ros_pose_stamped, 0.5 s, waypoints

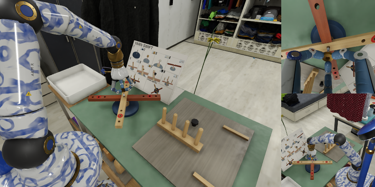R 488 135 950, 3 -6 -100, 100 -1 3, 22, tips 0 -20 132, 16 9 132, -16 9 132. Base. Camera 127 -372 1419, 54 56 -63, 70 -72 -4
pose: {position: {x: 0.4880, y: 0.1355, z: 0.9505}, orientation: {x: 0.710, y: 0.704, z: -0.012, w: 0.033}}
gripper: {position: 0.0216}
thumb: {thumb_x: 0.0000, thumb_y: -0.0199, thumb_z: 0.1320}
index: {index_x: 0.0158, index_y: 0.0092, index_z: 0.1320}
middle: {middle_x: -0.0158, middle_y: 0.0091, middle_z: 0.1321}
base: {forward: 0.0000, left: 0.0000, turn_left: 0.000}

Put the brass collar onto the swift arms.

pose: {position: {x: 0.4900, y: 0.1350, z: 0.9204}, orientation: {x: 0.707, y: 0.701, z: -0.022, w: 0.090}}
gripper: {position: 0.0069}
thumb: {thumb_x: 0.0000, thumb_y: -0.0151, thumb_z: 0.1296}
index: {index_x: 0.0100, index_y: 0.0060, index_z: 0.1277}
middle: {middle_x: -0.0089, middle_y: 0.0051, middle_z: 0.1278}
base: {forward: 0.0002, left: 0.0001, turn_left: 0.000}
